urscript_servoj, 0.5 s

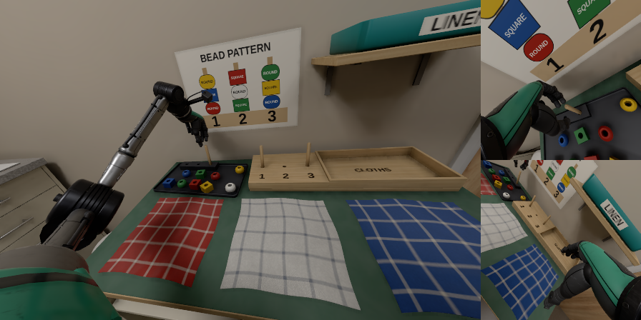R joints 99 55 -42 107 -89 92 -173, 515 -189 265, 9 0 -100, 74 67 7, 96, tips 15 -12 123, 21 106 124, 4 106 125, -13 107 122, -28 104 102. L joints 75 61 -25 82 49 -91 25, 609 505 149, -1 0 -100, -90 -44 1, 30, tips 15 -24 124, 23 -71 125, 6 -69 125, -10 -41 66, -21 -39 59. Torso joints 140. Base. Head 32 17. Camera 201 49 380, 71 50 -50, 50 -85 -14
servoj([1.7334, 0.9639, -0.7252, 1.8739, -1.5618, 1.6120, -3.0141]) # right
rq_move(0) # right
set_thumb([0.015, -0.012, 0.123]) # right
set_index([0.021, 0.106, 0.124]) # right
set_middle([0.004, 0.106, 0.125]) # right
set_ring([-0.013, 0.107, 0.122]) # right
set_little([-0.028, 0.104, 0.102]) # right
servoj([1.3100, 1.0680, -0.4325, 1.4276, 0.8508, -1.5966, 0.4399]) # left
rq_move(174) # left
set_thumb([0.015, -0.024, 0.124]) # left
set_index([0.023, -0.071, 0.125]) # left
set_middle([0.006, -0.069, 0.125]) # left
set_ring([-0.010, -0.041, 0.066]) # left
set_little([-0.021, -0.039, 0.059]) # left
set_torso([0.140])
set_base([0.000, 0.000, 0.0000])
set_head([0.5512, 0.2994])

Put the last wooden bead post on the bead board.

servoj([1.3230, 1.0539, -0.4403, 1.4019, 0.8401, -1.5881, 0.4283]) # left
rq_move(183) # left
set_thumb([0.015, -0.028, 0.124]) # left
set_index([0.023, -0.067, 0.125]) # left
set_middle([0.006, -0.067, 0.125]) # left
set_little([-0.021, -0.039, 0.060]) # left
